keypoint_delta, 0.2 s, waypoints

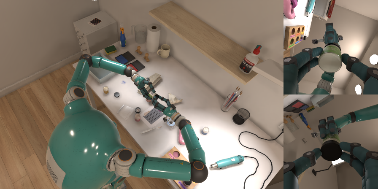R 123 1043 686, -63 0 77, -70 -42 -58, 33, tips 0 -26 145, 12 24 145, -12 25 146. L 92 1045 723, 64 0 -77, 20 -97 17, 36, tips 0 27 145, 12 -22 146, -12 -29 147. Base. Camera 1305, 2 82 57, 100 -3 0

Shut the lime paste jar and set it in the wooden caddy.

R500500500490494492511507510t500531486i500475491m500474490 L500500499503478503494522495t500514500i500481500m500490499 B500500500
